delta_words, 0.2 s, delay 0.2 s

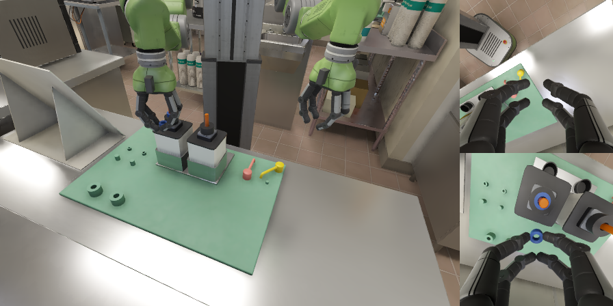R -163 332 503, -1 100 -9, 100 1 1, 17, tips 18 -16 147, 18 18 147, -18 7 143, -18 -8 144. L 235 301 501, 0 100 0, 61 0 -79, 21, tips 18 18 147, 18 -18 146, -18 -18 147, -18 18 147. Base. Camera 1353, 3 64 77, 100 -4 0

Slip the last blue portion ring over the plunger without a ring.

R right 87 up 47 away 9 ccw 1 close 14t500503499i500497499m500506502r500494502 L right 0 open 1i500500500m500500500r500500500 B500500500
